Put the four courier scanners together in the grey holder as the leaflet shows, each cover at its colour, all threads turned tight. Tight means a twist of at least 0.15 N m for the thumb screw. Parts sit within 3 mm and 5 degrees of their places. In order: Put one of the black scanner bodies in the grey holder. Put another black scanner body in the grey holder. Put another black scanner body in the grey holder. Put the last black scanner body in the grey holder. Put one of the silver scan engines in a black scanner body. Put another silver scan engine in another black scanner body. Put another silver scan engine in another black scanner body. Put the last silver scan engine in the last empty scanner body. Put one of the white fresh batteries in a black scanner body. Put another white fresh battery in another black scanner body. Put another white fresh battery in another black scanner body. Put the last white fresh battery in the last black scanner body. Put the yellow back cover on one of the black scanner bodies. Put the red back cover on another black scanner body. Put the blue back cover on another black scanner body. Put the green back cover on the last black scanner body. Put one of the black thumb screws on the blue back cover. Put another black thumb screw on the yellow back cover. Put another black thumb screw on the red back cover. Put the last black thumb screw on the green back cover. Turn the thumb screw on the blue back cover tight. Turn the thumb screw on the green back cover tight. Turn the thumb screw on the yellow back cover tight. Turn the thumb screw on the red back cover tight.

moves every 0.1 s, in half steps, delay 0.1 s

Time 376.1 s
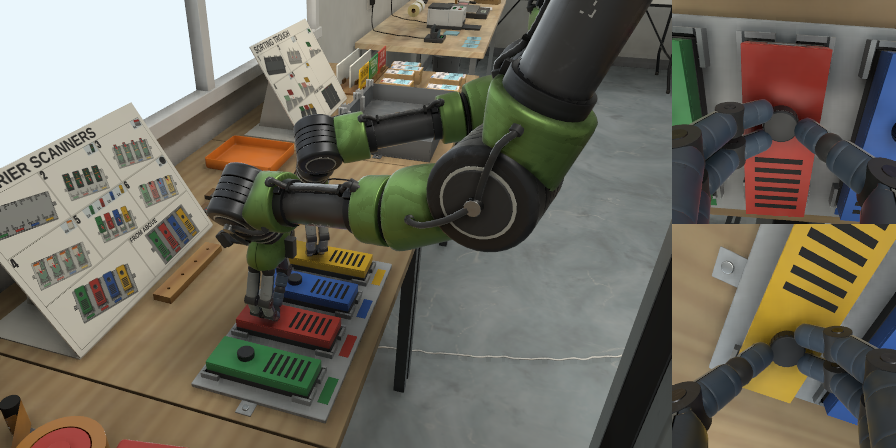C531 R489643470500600496511496401015t500484645i512516646m488516647e575559455 L474643424498600497545504589014t500516645i512484646m488485647e537558365

R507496499501636498500t500510496i500492497m500489496 L506496496499636497500
R507498499499636497500 L506496496499636497500
R507498499499636497500 L504496495499636497500
R506498496499634497500 L504498495498634499500
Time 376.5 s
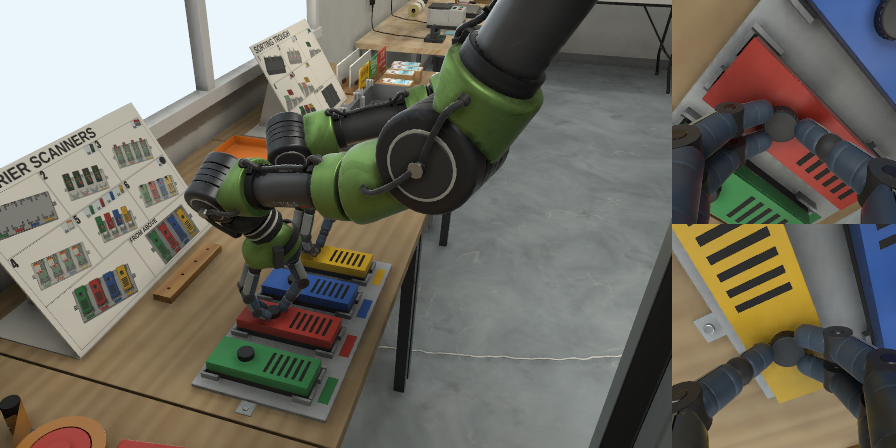C531 R490643470497600498432496427015t500484645i512516646m488516647e562555456 L475643424497600500597503525014t500516645i512484646m488485647e526553373

R504498495499634497500 L503498495498634499500
R504498495499636497500 L503496495497636501500
R504498495496636498500 L501496494496636500500
R504496495496636498500 L500496496496636500500
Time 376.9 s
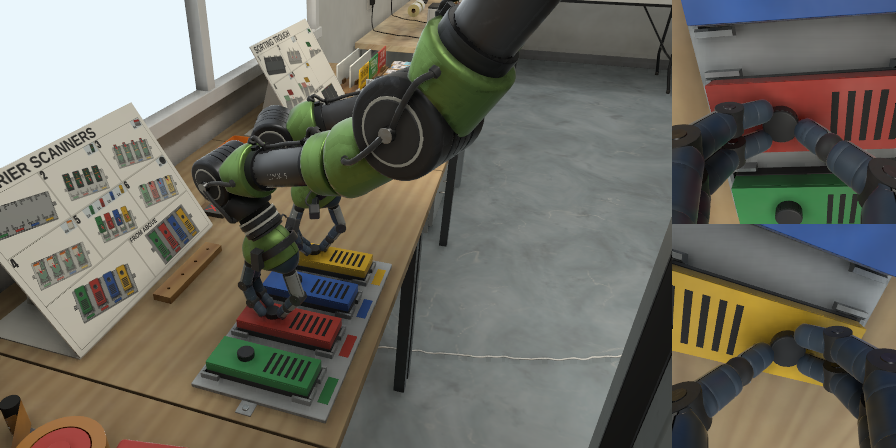C531 R490643469497600501400497503015t500484645i512516646m488516647e554552459 L475643423498600503583504444014t500516645i512484646m488485647e521548381

R503496493498636499500 L500496496497636501500
R503498493498636499500 L500496496497636501500
R502498492497636501500 L498496495499636502500
R501498494497636501500 L497496496498636504500
